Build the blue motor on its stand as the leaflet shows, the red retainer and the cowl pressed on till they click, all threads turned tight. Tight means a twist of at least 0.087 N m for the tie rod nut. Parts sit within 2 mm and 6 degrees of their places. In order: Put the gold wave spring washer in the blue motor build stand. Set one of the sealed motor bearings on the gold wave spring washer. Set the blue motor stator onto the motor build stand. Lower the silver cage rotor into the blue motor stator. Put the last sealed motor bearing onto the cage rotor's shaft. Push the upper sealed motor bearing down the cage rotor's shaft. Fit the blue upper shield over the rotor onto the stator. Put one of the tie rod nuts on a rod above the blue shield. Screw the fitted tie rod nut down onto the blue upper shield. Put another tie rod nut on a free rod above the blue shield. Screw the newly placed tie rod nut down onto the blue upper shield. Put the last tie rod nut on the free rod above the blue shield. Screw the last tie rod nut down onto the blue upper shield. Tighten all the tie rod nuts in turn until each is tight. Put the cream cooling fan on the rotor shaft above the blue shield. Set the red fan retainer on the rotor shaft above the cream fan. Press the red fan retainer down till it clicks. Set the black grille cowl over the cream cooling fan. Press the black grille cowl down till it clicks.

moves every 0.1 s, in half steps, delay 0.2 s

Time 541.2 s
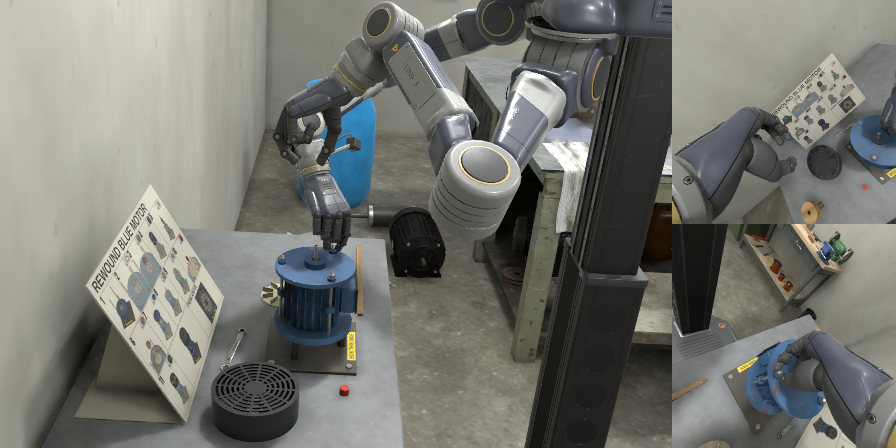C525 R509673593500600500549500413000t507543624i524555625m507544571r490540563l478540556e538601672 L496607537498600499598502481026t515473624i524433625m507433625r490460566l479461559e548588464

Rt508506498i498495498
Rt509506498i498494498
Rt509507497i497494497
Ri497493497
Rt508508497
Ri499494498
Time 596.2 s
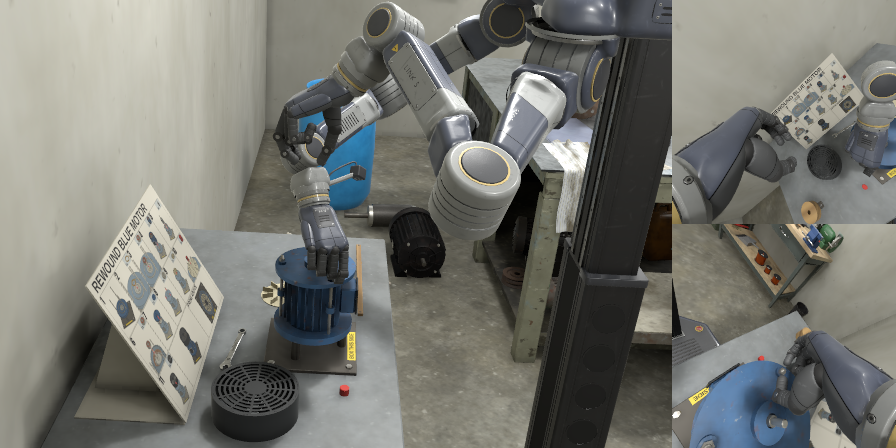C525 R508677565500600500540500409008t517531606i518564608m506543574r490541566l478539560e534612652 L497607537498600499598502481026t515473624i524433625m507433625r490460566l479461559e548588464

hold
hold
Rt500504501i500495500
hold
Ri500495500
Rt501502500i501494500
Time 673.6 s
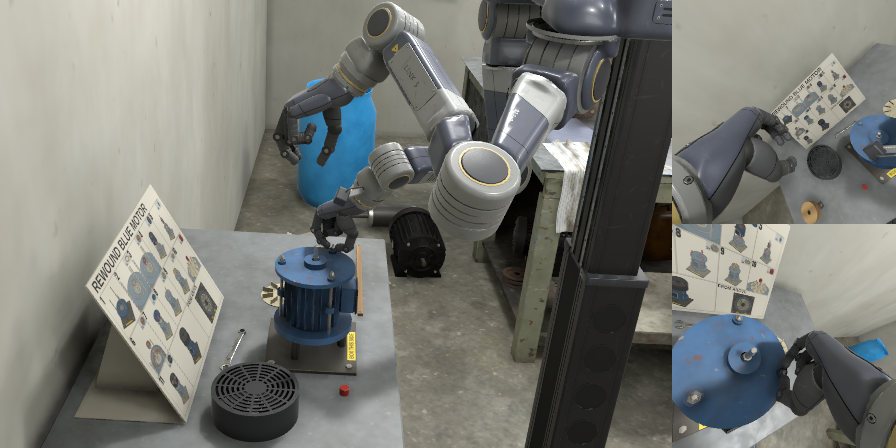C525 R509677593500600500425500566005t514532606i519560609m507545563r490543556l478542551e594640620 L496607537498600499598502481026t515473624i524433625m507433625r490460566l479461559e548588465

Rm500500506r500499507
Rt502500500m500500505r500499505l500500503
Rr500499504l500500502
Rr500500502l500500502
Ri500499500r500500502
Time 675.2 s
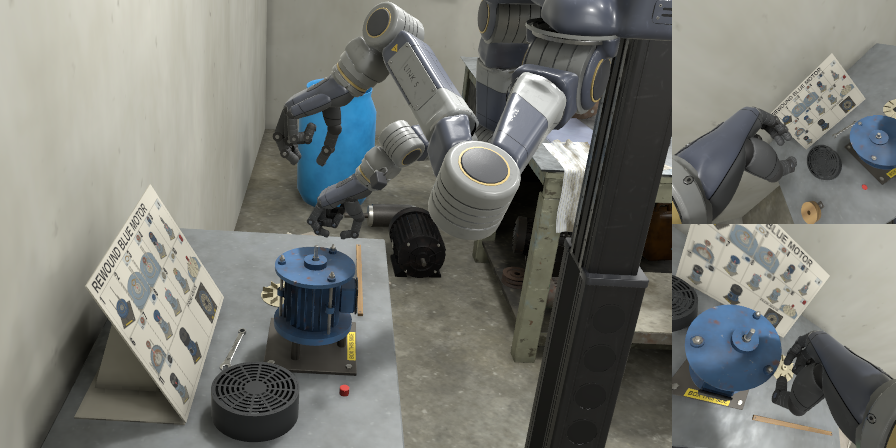C525 R510672598500600500401500512009t517529606i518565608m507543574r490541566l479539560e590638651 L496607537498600499598502481026t515473624i524433625m507433625r490460566l479461559e548588465

R457486490500456500500
R446486477500466500500
R448492466e446506470
R450496459499500502500e426492491
R449498456499506502500e416484496
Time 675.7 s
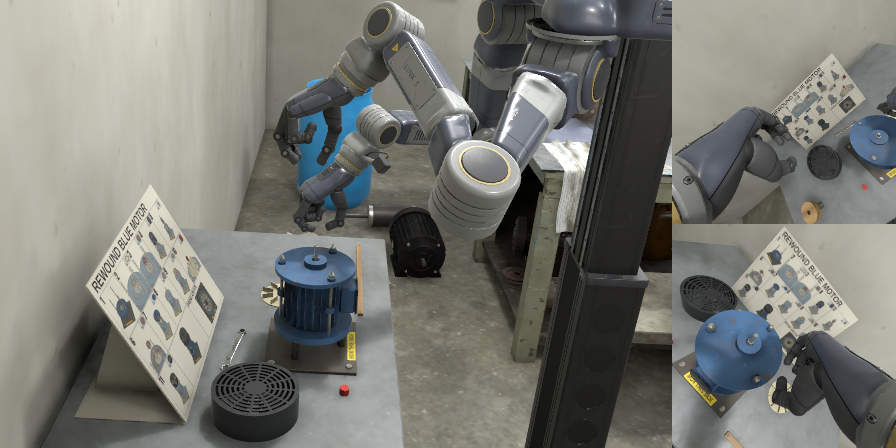C525 R501669597501600501405501467009t517529606i518565608m507543574r490541566l479539560e584636654 L497607537498600499598502481026t515473624i524433625m507433625r490460566l479461559e548588465

R450506447499512502500e412480487
R456514446499518502500
R472520460499518502500
R491522480499516502500
R499518495501510503500
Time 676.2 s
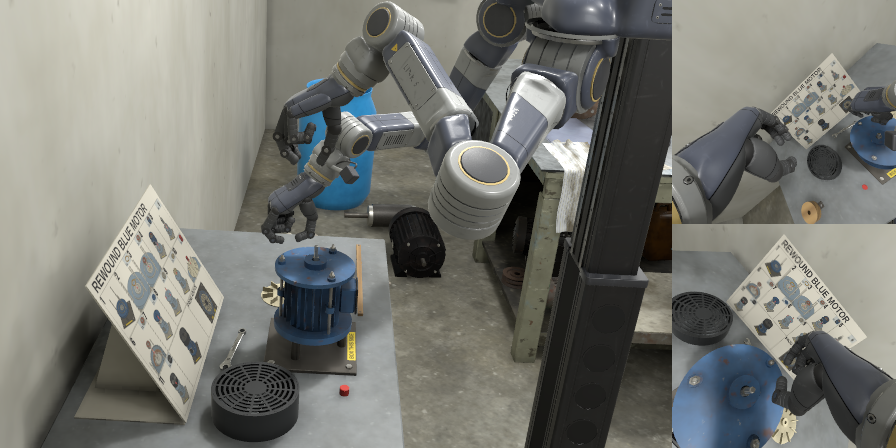C525 R488670585501600500404501472009t517529606i518565608m507543574r490541566l479539560e562632650 L496607537498600499598502481026t515473624i524433625m507433625r490460566l479461559e548588464

R503512502
hold
hold
hold
hold
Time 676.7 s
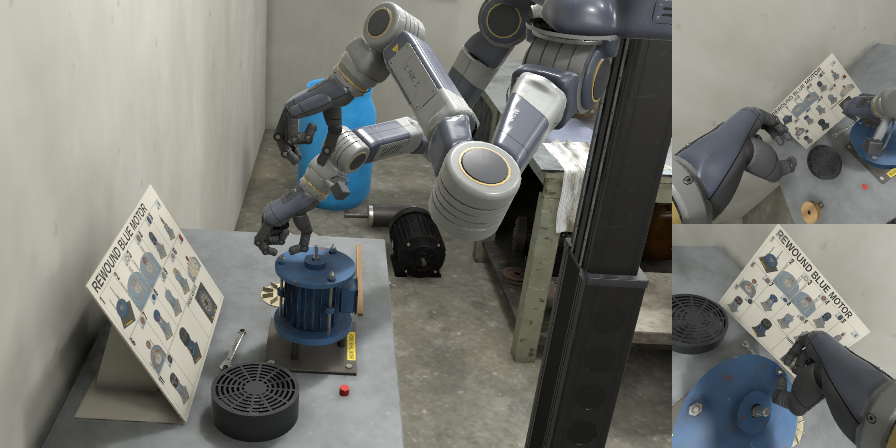C525 R485674581500600500402500481010t517529606i518565608m507543574r490541566l479539560e560633647 L497607537498600499598502481026t515473624i524433625m507433625r490460566l479461559e548588464

R501504498500502500500t500501500i500499500
R501508498
R500510500
R500510500498502499500
R500506500
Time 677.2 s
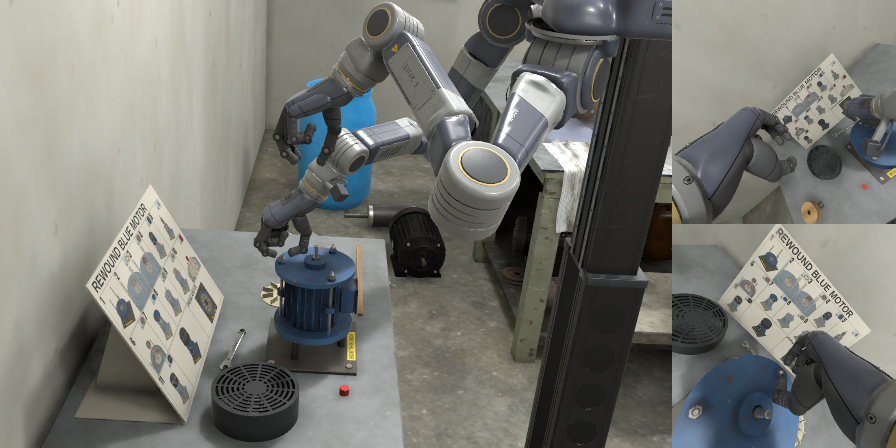C525 R485675580500600500402500482009t517530606i518564608m507543574r490541566l479539560e560633647 L496607537498600499598502481026t515473624i524433625m507433625r490460566l479461559e548588464

hold
hold
hold
Rt500504500i500495500
hold
Ri500495500
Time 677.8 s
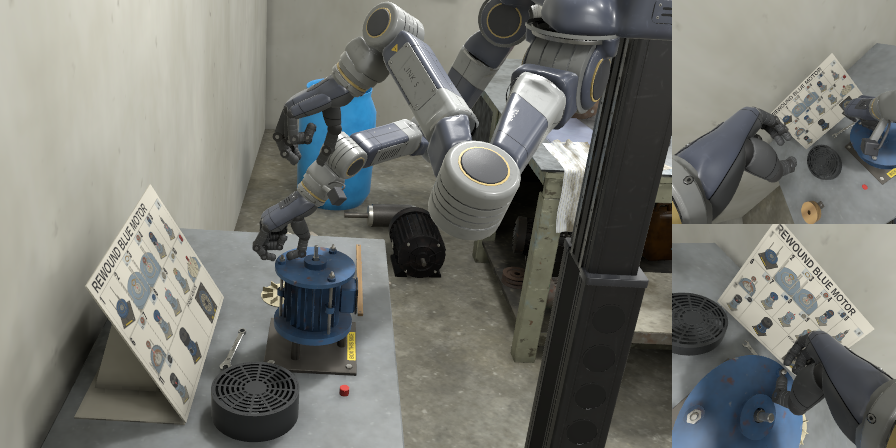C525 R485677580501600500402501483008t517530606i518564608m507543574r490541566l479539560e560633647 L496607537498600499598502481026t515473624i524433625m507433625r490460566l479461559e548588464

Rt500502500i501495500
Rt500502500i501495500
Rt500502500i501494500
Rt500498500i500494500
Rt501502498i501496497m500500499r500500499l500500499
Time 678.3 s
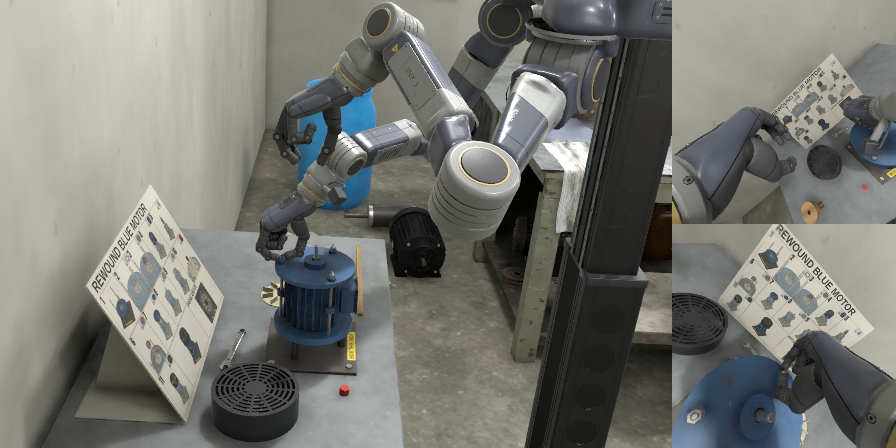C525 R485677580501600500402501483000t517535607i519556609m507543574r490541566l479539560e560633647 L496607537498600499598502481026t515473624i524433625m507433625r490460566l479461559e548588464

Rt501504497i501495496m500500498r500500498
Rt500506498i501494496l500501498
Rt500506498m500500498r500500498
Ri501493496m500500498r500500498l500501498
Rt501507497i502492495
Ri502491495m500500498r500500498
hold
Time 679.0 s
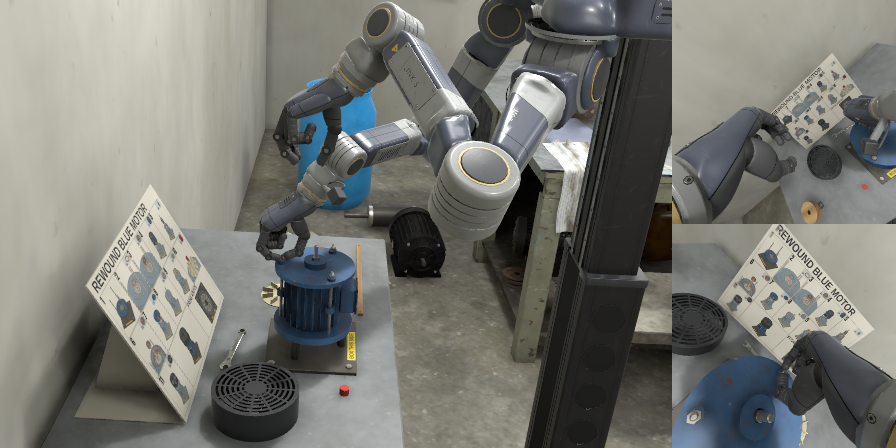C525 R484677580501600500402501483000t517535606i518555609m507543572r490541564l479540558e560633647 L496607537498600499598502481026t515473624i524433625m507433625r490460566l479461559e548588464

Rt501508496i502490494l500500499
hold
Rt501510495i501489493m500501499
hold
Rt502511494i498489493r499501499
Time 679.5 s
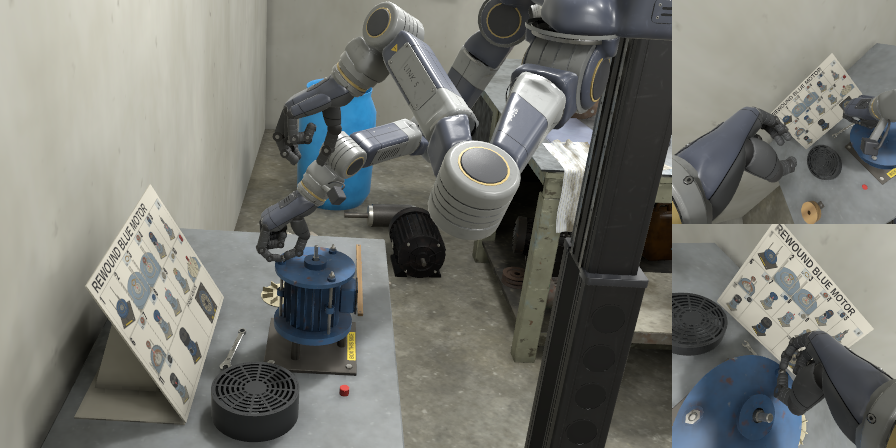C525 R484677580501600500401501483000t518535606i522555609m507543570r490541562l478540556e560633647 L496607537498600499598502481026t515473624i524433625m507433625r490460566l479461559e548588464

hold
Rt503513493i503487492m500500499l501500499
hold
Rt503514492i501486491r500500499
hold
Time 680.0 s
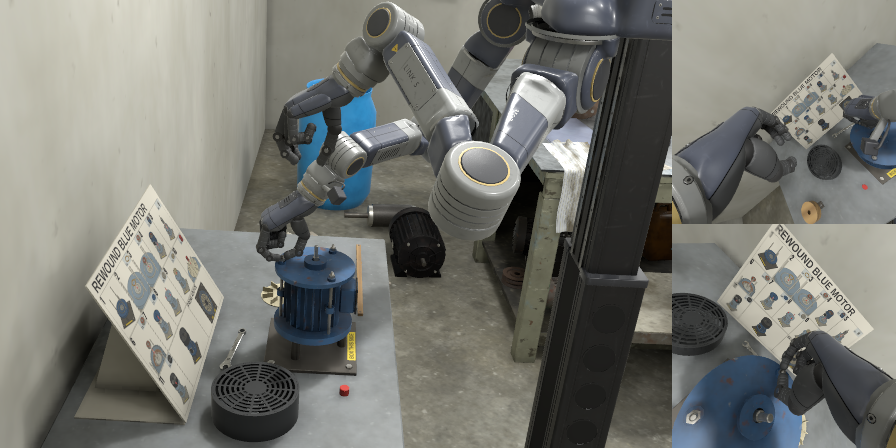C525 R484677580501600499402501483000t517535606i521555609m507544569r490541561l478540556e560633647 L496607537498600499598502481026t515473624i524433625m507433625r490460566l479461559e548588464

hold
Rt503516491i504484490m500500499l500501499
hold
Rt503517490i504483489r500501499
hold
Rt503518489i504482488m500500499
R503502502502508501500
R505502503502524501500t503519488i504481487r500500499l500500499
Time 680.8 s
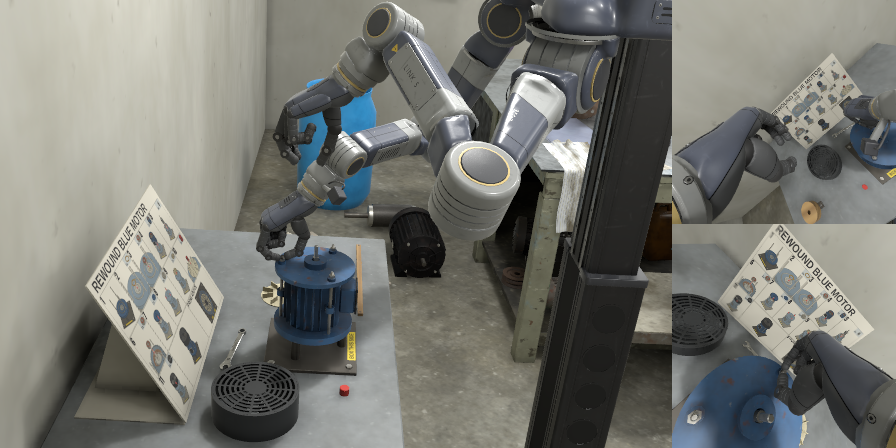C525 R484677580501600499402501483000t517535607i518555609m507544567r490542559l478541554e560633647 L496607537498600499598502481026t515473624i524433625m507433625r490460566l479461559e548588464

R505502503500534500500
R505502503500538500500t503520487i504480486m500500499
R505502503500540500500
R505502503500538500500t504521486i504480485r500500499
R505502503500538500500
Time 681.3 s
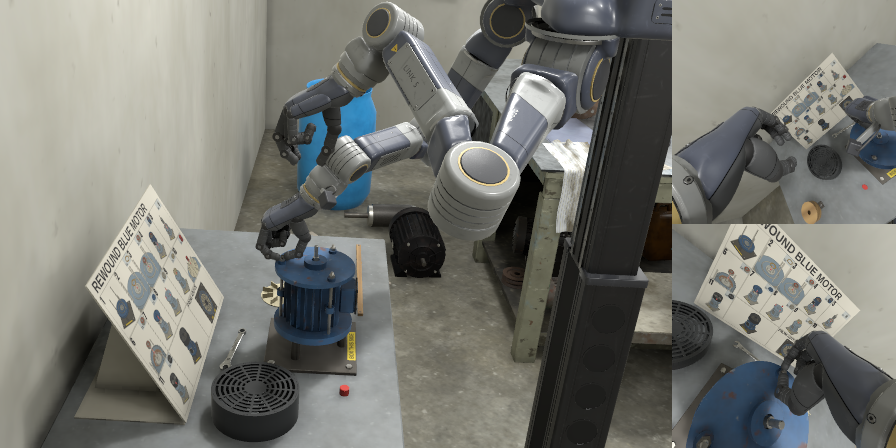C525 R485677580500600500400500508000t517535607i519555609m507544566r490542559l478541553e558633643 L496607537498600499598502481026t515473624i524433625m507433625r490460566l479461559e548588464

R505502503500538500500t505522485i505479484m500500499r500501499l501500499e474490477
R505502503500538500500
R506502501500538500500t505523484i505478483
R506502501500530500500
R506502501500516500500t505524483i506477482m500501499r500500499
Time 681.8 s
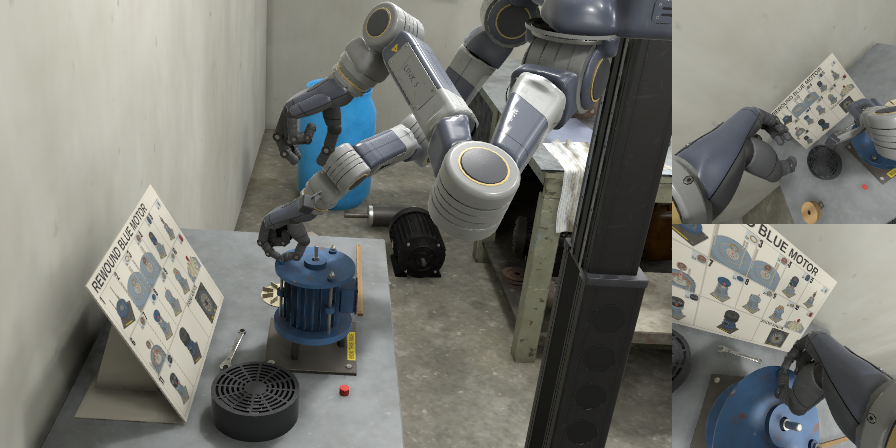C525 R485677580500600499409500542000t517535607i519555609m507544565r490543558l479541552e553631636 L496607537498600499598502481026t515473624i524433625m507433625r490460566l479461559e548588464

hold
Rt505525481i506476480l500501499
hold
Rt505526480i506475479
R503502502500508500500
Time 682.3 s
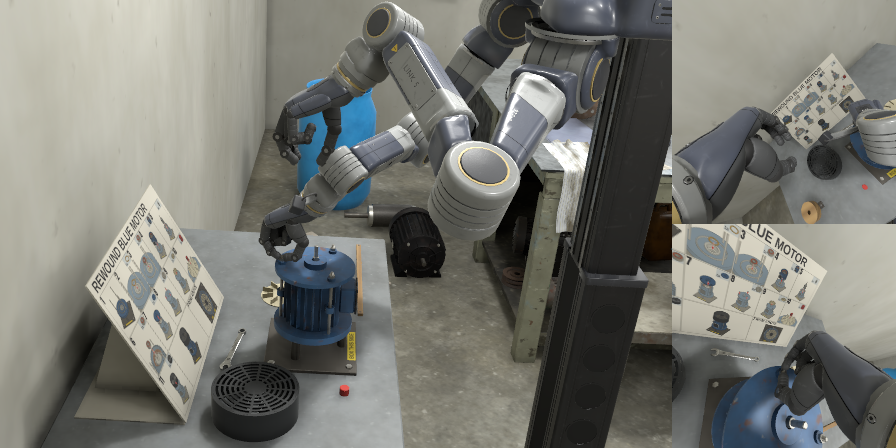C525 R485677580500600499414500552000t517535607i519555609m507545564r490542557l479541552e551630633 L496607537498600499598502481026t515473624i524433625m507433625r490460566l479461559e548588464

R504502500500522500500
R504502500500534500500
R504502500500538500500
R506502501500538500500
R506502501500538500500
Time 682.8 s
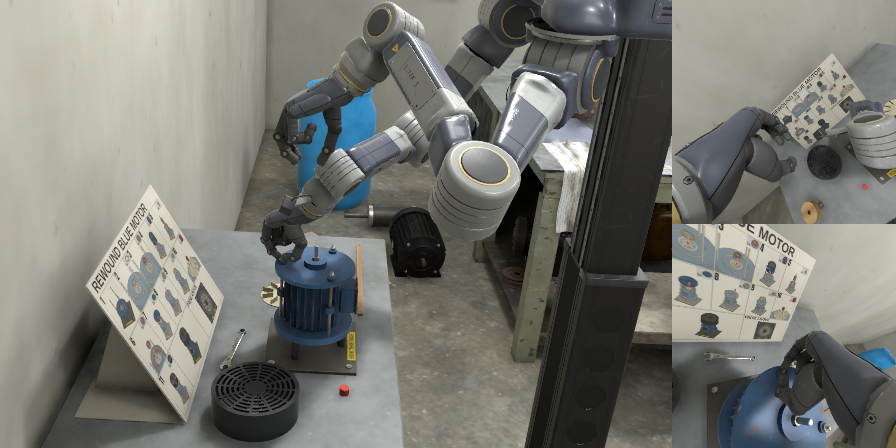C525 R485677580500600500425500566000t516536607i519555609m507545564r490542557l478542551e549629630 L496607537498600499598502481026t515473624i524433625m507433625r490460566l479461559e548588464

R506502501500528500500
R504502500500514500500
hold
hold
hold
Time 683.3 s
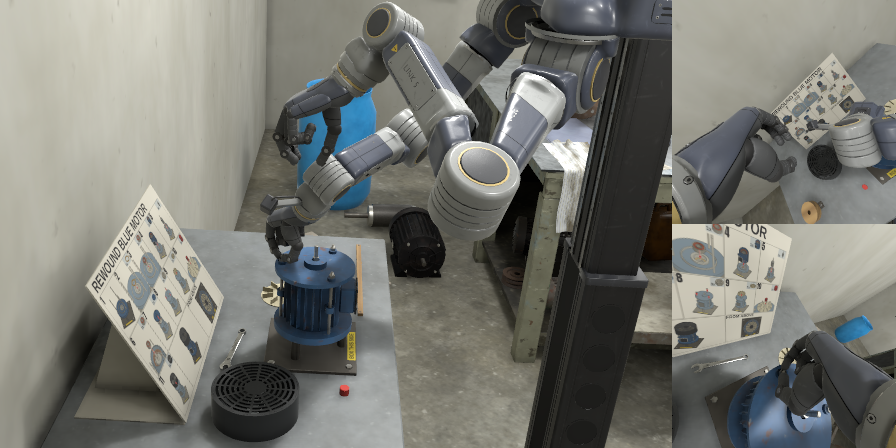C525 R485677580499600500443500582000t516536607i519556609m507545564r490542557l478542551e546627623 L496607537498600499598502481026t515473624i524433625m507433625r490460566l479461559e548588464

R504502500498512499500
R504502500498526499500
R504502500500532500500
R504502500500532500500
R506502501500532500500
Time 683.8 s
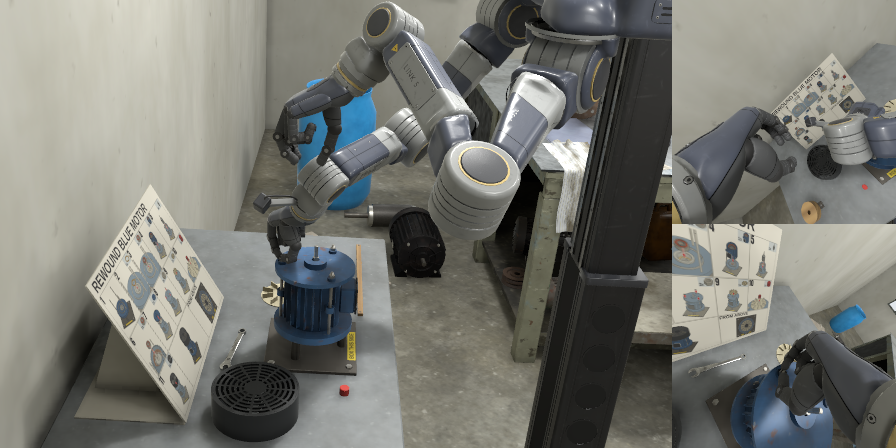C525 R485677580500600500453500588000t516536607i519556609m507545564r490542557l478542551e545626621 L496607537498600499598502481026t515473624i524433625m507433625r490460566l479461559e548588464

R506502501500528500500
R504502500498518499500
R504502500498508499500
Rt508526479m500500499r500501499
hold
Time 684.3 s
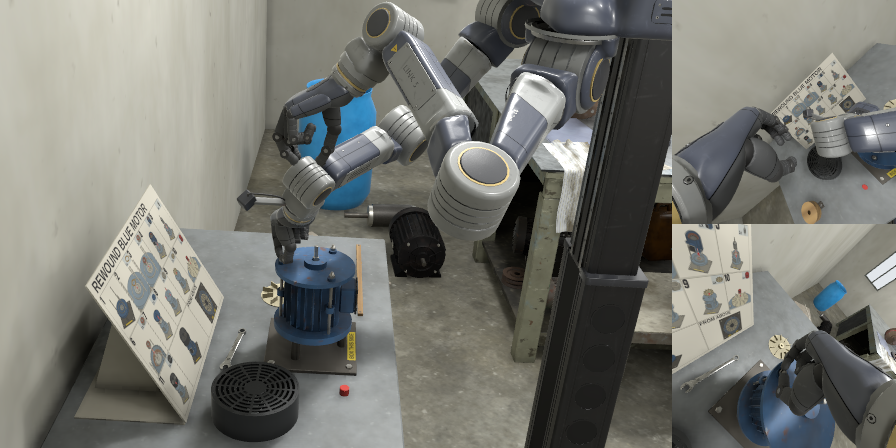C525 R485677580500600500473500596000t515536607i519556609m507545564r490542557l478542551e542623615 L496607537498600499598502481026t515473624i524433625m507433625r490460566l479461559e548588464

hold
hold
hold
hold
hold
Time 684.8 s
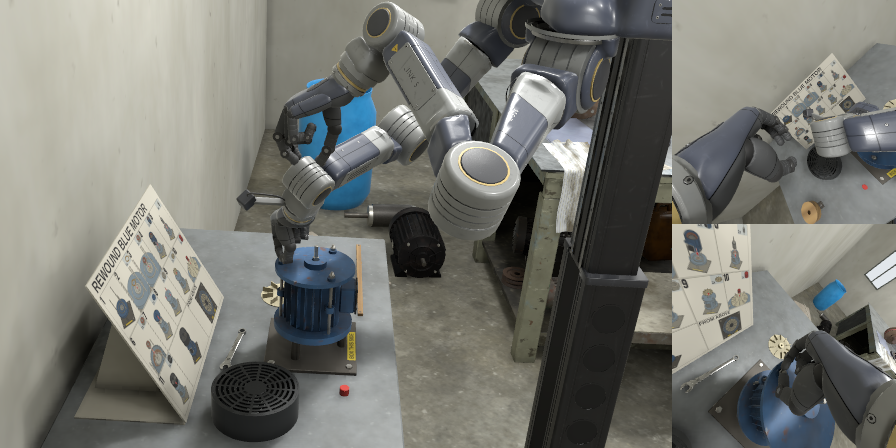C525 R485677580500600500474500596000t516536607i519556609m507545563r490543556l478542551e542622614 L496607537498600499598502481026t515473624i524433625m507433625r490460566l479461559e548588464

hold
hold
Ri506475480
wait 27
Rt508527478i506476481
hold
hold
hold
hold
hold
hold
hold
hold
hold
hold
hold
hold
hold
hold
hold
hold
hold
hold
hold
hold
hold
hold
hold
Rt509527478i506476482
hold
hold
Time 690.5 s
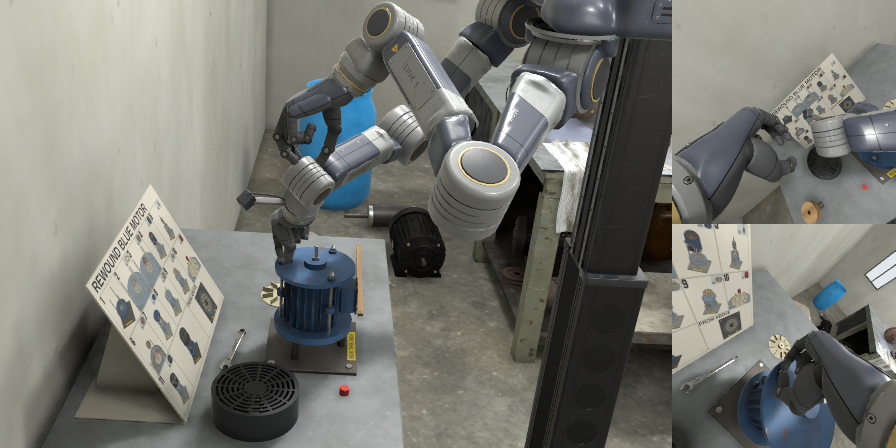C525 R485677580500600500474500596000t516536607i519556609m507545563r490543556l478542551e542622614 L496607537498600499598502481026t515473624i524433625m507433625r490460566l479461559e548588464

hold
hold
hold
hold
hold
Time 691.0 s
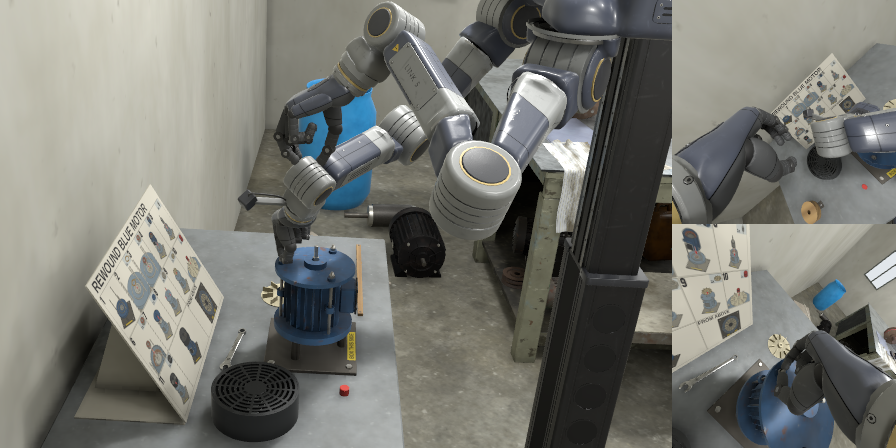C525 R486677580500600500474500596000t518536607i518556610m507545563r490543556l478542551e542622614 L497607537498600499598502481026t515473624i524433625m507433625r490460566l479461559e548588464

hold
R500502500
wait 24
Rt505526479i506476481
hold
hold
hold
hold
hold
hold
hold
hold
hold
hold
hold
hold
hold
hold
hold
hold
hold
hold
hold
hold
hold
hold
Ri507475480
hold
hold
hold
hold
hold
hold
hold
hold
hold
hold
hold
R500502500500516500500
R500502500500532500500
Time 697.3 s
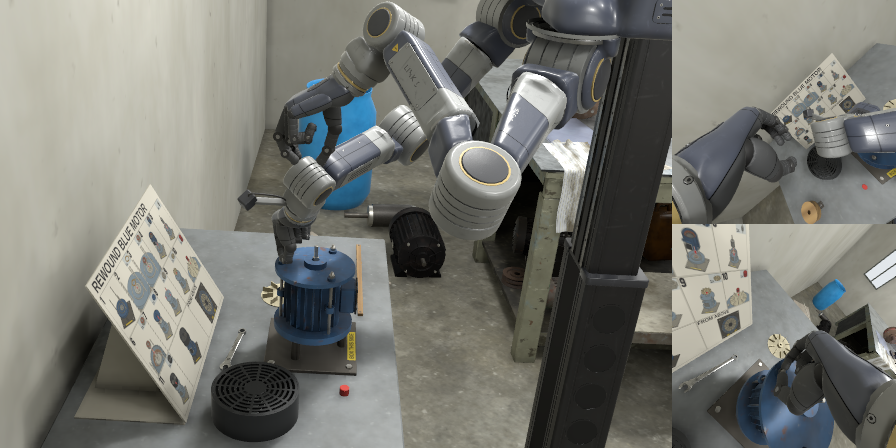C525 R486677580500600500474500597000t519536607i518556610m507545563r490543556l478542551e542622614 L497607537498600499598502481026t515473624i524433625m507433625r490460566l479461559e548588464

R500502500500538500500
R500502500499536502500
R500502500499522502500
hold
hold
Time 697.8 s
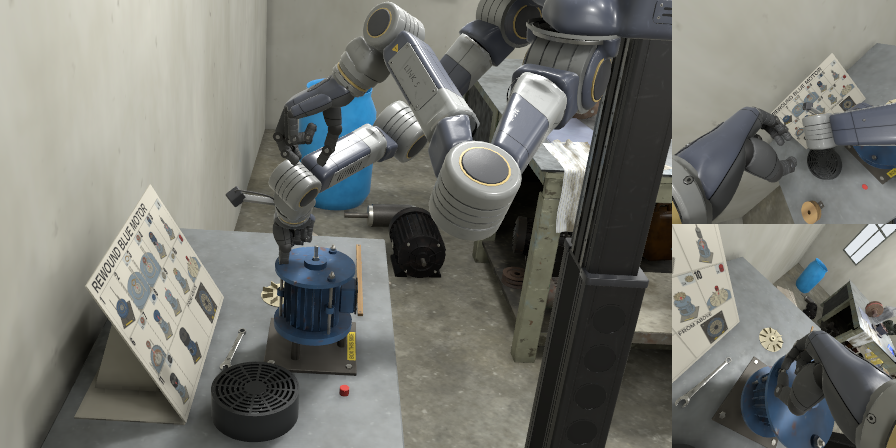C525 R486677580500600500498500600000t517536607i518556610m507545563r490543556l478542551e540618608 L497607537498600499598502481026t515473624i524433625m507433625r490460566l479461559e548588464

R502502501498502499500
hold
hold
hold
hold
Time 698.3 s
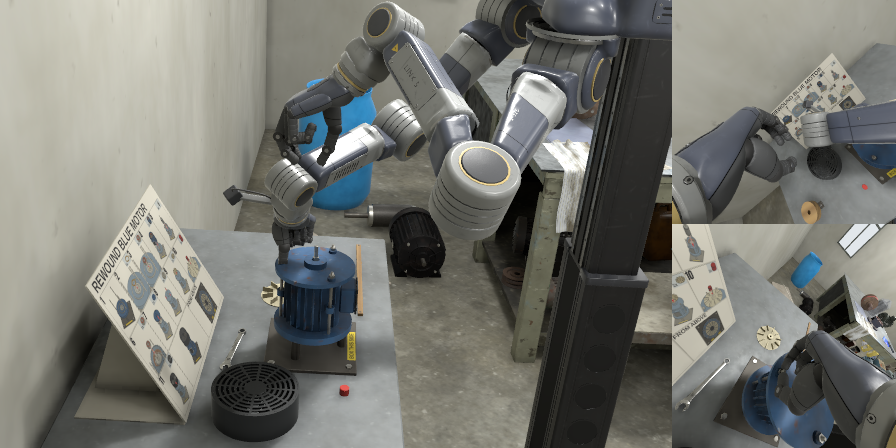C525 R486677580500600500501500600000t517536607i518556610m507545563r490543556l478542551e539618608 L497607537498600499598502481026t515473624i524433625m507433625r490460566l479461559e548588464

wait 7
R502498501500500500500
hold
hold
hold
R503498502500500500500
hold
hold
hold
Rt504520487i505481487
Rt501506497i501494497
